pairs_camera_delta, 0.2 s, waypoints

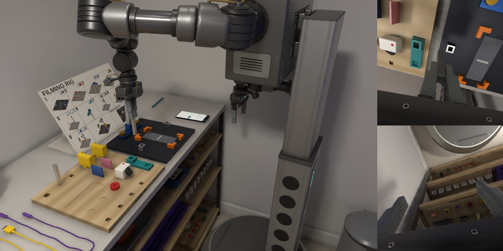R 247 -47 1494, 2 88 48, -51 42 -75, 110. L -216 -41 1171, 5 93 36, 42 -35 84, 11. Base. Camera 703, -2 -88 -48

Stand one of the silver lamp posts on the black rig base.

R: position x=+0 y=+0 z=-1 | L: position x=+18 y=+18 z=+25 rotation rx=-0.1 ry=+0.2 rz=-0.4 grip=-11 | base forward=+0 left=+0 turn_left=+0.0
